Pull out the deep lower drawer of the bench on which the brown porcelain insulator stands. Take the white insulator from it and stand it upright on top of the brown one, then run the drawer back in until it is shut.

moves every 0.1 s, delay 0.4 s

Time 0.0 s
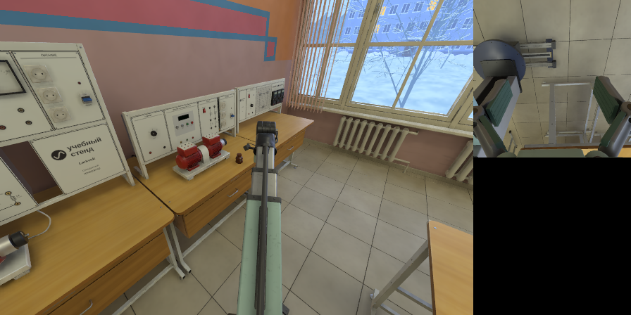C531 R528624411500600501566499575096e525578388

hold
R499506505500502502500
R497516512500506505500
R494529522499510508500
R491540531499514512500
R489547537499517514500
R489550539499519515500
R488551540499519516500
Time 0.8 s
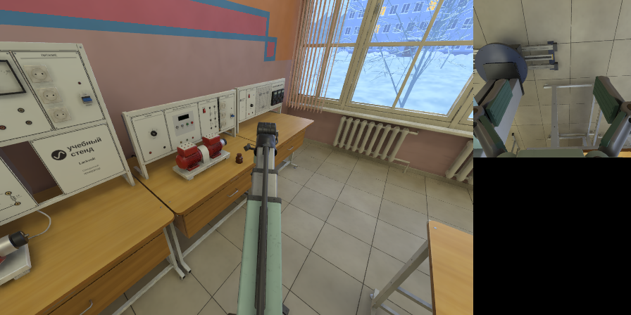C531 R528627413497600501569501573096e526579389

R488551541499519516500
R488550541499519516500
R489550541499519516500
R489550541499519516500
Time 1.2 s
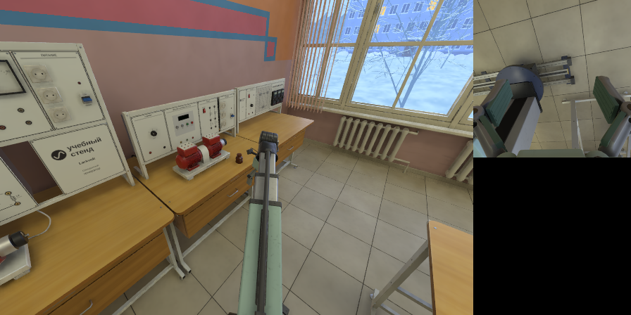C531 R524642424483598501580514559096e530591399

R489551541499520516500
R488551542499520515500
R488550542500520515500
R488550542500519515500
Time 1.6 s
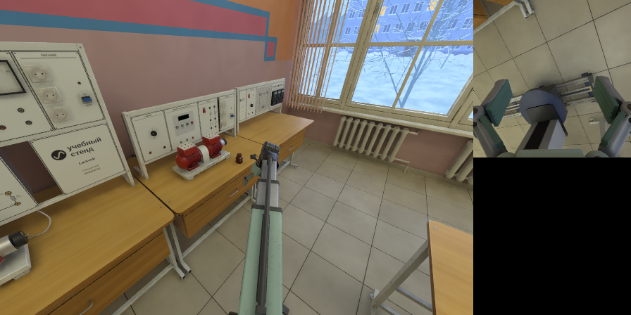C531 R521658438466594505586529541096e535607410

R489550541500519516500
R489551541499519516500
R489551541499519516500
R489550542499519515500
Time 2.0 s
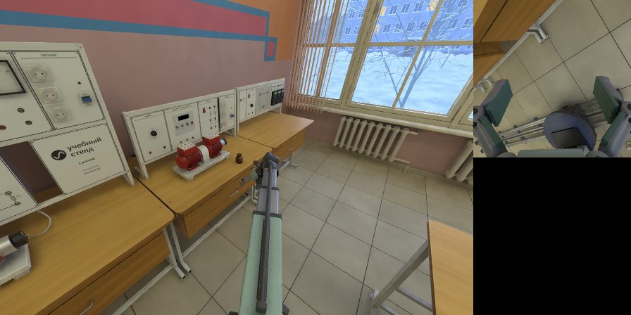C531 R517674451452587513587545521096e539624419

R489550542499519515500
R489550542499520515500
R490550542499520516500
R490550542499520516500
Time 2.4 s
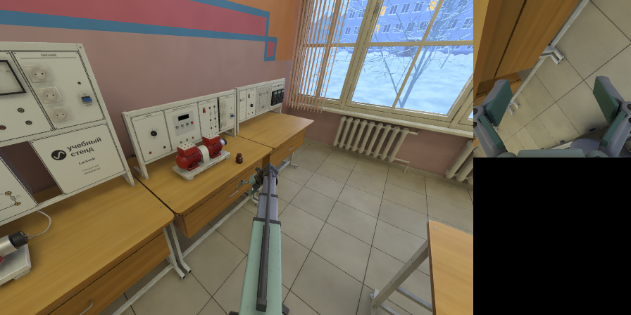C531 R513691464441577523580560503096e541642426

R490550542499519516500
R489551542499519515500
R489551541499519515500
R490546537499517514500
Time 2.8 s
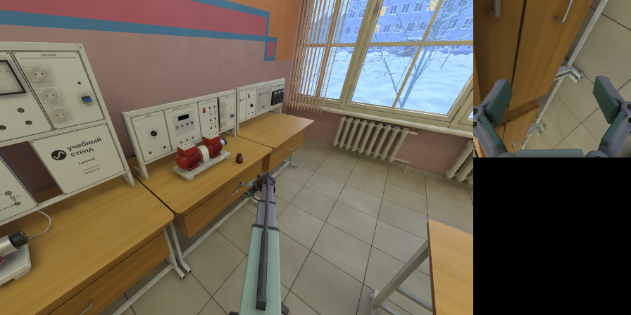C531 R509707478435567536567573486096e542661433

R492538531499515512500
R495526522500511508500
R498515512
hold
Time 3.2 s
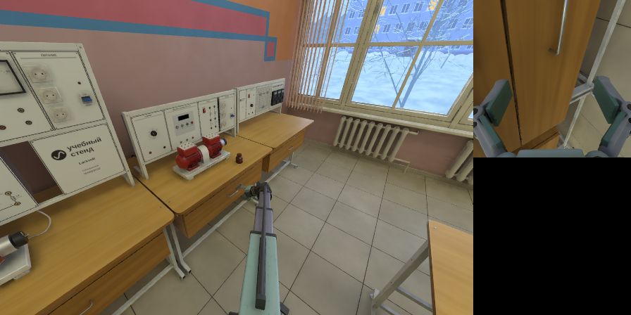C531 R506723492433556549549583473096e540681440

hold
hold
hold
R496506509500500500460
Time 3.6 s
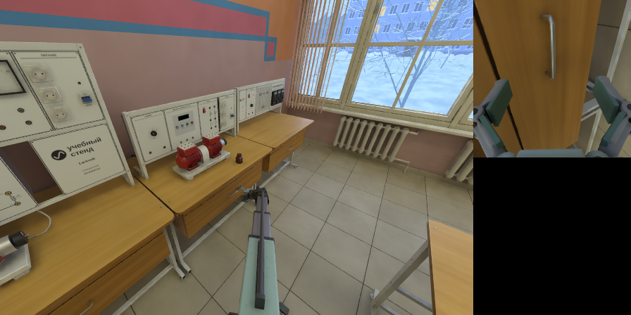C531 R504731499434550556538586468096e538694443

R491512517500500500460
R485518525500500500460
R481520528500501500460
R481518525500501500477
R483515520
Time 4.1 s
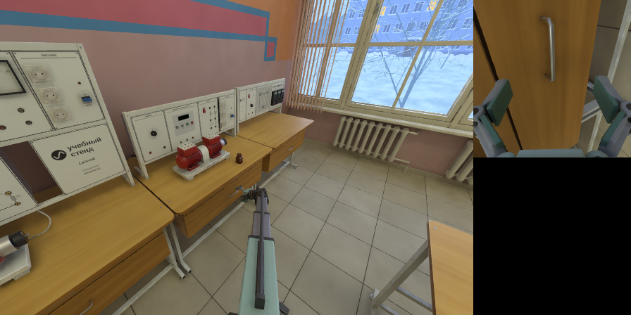C531 R504732500435550557538587467089e538695444

R488509512
R493505506
hold
hold
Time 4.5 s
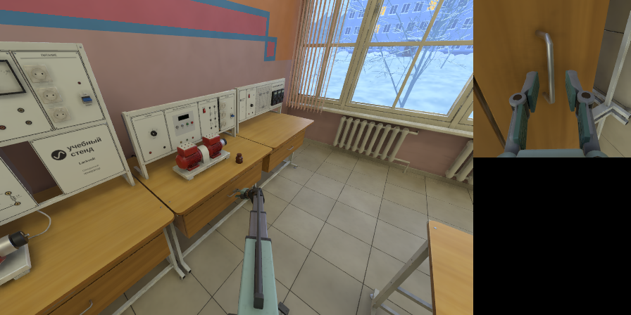C531 R498738508435550557538587467033e533700452

hold
R500500500500500500466
hold
hold
hold
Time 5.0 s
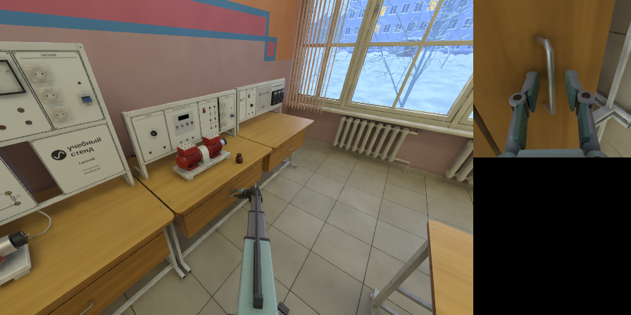C531 R496740510435550557538587467033e530703455

hold
hold
R502501498
R511501490
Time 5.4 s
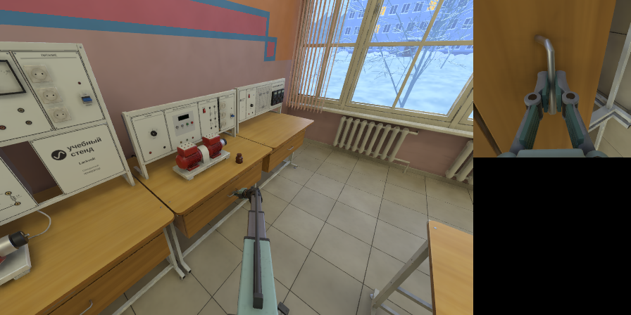C531 R496740510435550557538587467007e530702455

R523501479
R539501465
R551501454
R558501449
R560501446
R561500446
R561500446
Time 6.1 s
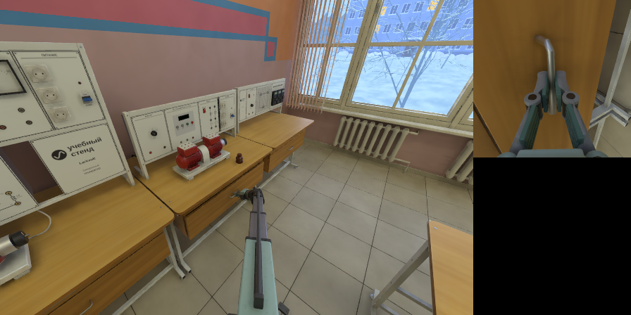C531 R502734505435550558537587467007e536697449

R561500446
R561500446
R561500445
R561500445
